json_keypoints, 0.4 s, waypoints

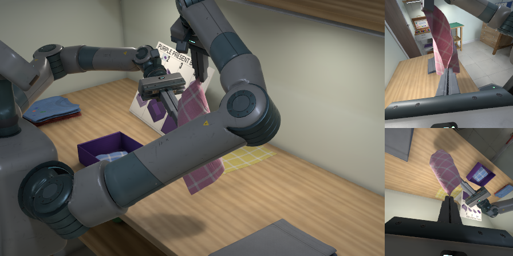R 552 -93 1217, 34 38 -86, -38 89 24, 2. L 542 -6 1062, -18 -88 -44, -98 20 1, 2. Base. Camera -381 -1306 1754, 54 73 -41, 79 -61 -3
{"right": {"points": [510.4, -138.7, 1320.2, 556.0, -102.9, 1214.6, 547.7, -83.5, 1219.8]}, "left": {"points": [564.0, 99.7, 1115.5, 531.4, -3.4, 1062.5, 552.7, -7.8, 1062.3]}, "base": [0.0, 0.0, 0.000]}

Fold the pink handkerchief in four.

{"right": {"points": [532.0, -139.1, 1312.1, 573.3, -113.6, 1201.8, 571.8, -94.5, 1207.5]}, "left": {"points": [584.0, 109.1, 1141.4, 555.4, 11.7, 1076.6, 575.0, 8.2, 1076.3]}, "base": [0.0, 0.1, 0.000]}
